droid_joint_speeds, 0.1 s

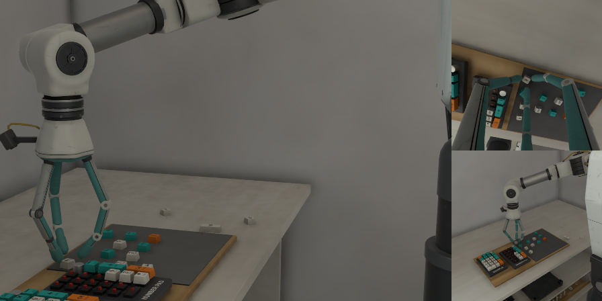R joints 78 26 -98 73 -98 73 -24, 577 -70 38, 0 0 -100, -31 -95 0, 26, tips 0 -19 200, 17 10 199, -17 10 199. Torso joints 397. Base. Camera 138 891 399, 20 -96 -20, -98 -20 1

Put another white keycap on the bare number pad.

[0.01, -0.06, -0.11, -0.10, 0.06, -0.10, 0.06, 0.85, 0.000, 0.000, 0.000, 0.000, 0.000, 0.000, 0.000, 0.000, 0.000, -0.005, 0.000, 0.000, 0.00]
